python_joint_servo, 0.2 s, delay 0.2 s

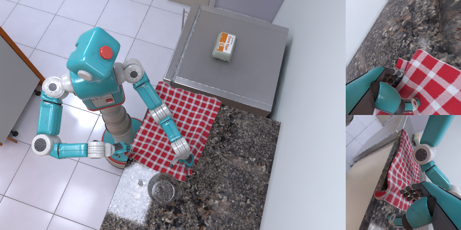R joints 73 29 -72 107 87 -65 -46, 313 31 985, 27 9 -96, -38 92 -2, 38, tips 10 7 82, 14 55 83, 3 55 83, -8 55 80, -18 56 72. L joints 44 20 3 78 6 -102 39, 414 264 928, -15 -29 -94, -64 -70 32, 38, tips 10 -7 82, 14 -54 83, 3 -55 83, -8 -55 80, -18 -56 72. Torso joints 400. Camera 614 129 2122, -34 12 -93, 27 96 3
right.servo_j([1.274, 0.503, -1.249, 1.863, 1.512, -1.140, -0.809])
right.gripper.move(0.038)
right.move_thumb(0.010, 0.007, 0.082)
right.move_index(0.014, 0.055, 0.083)
right.move_middle(0.003, 0.055, 0.083)
right.move_ring(-0.008, 0.055, 0.080)
right.move_little(-0.018, 0.056, 0.072)
left.servo_j([0.760, 0.341, 0.044, 1.358, 0.107, -1.773, 0.689])
left.gripper.move(0.038)
left.move_thumb(0.010, -0.007, 0.082)
left.move_index(0.014, -0.054, 0.083)
left.move_middle(0.003, -0.055, 0.083)
left.move_ring(-0.008, -0.055, 0.080)
left.move_little(-0.018, -0.056, 0.072)
torso.move(0.400)

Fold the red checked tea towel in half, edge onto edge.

right.move_thumb(0.009, 0.007, 0.082)
right.move_middle(0.002, 0.055, 0.083)
left.servo_j([0.698, 0.338, 0.013, 1.454, 0.057, -1.731, 0.714])
left.gripper.move(0.037)
left.move_thumb(0.010, -0.006, 0.082)
left.move_middle(0.003, -0.054, 0.083)
